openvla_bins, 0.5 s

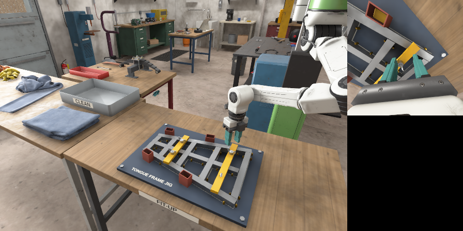R 267 114 911, 1 87 50, 92 -21 34, 42. Base. Camera 658, -1 -87 -50

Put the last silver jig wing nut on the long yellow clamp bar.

148 87 195 127 68 94 114 128 128 128
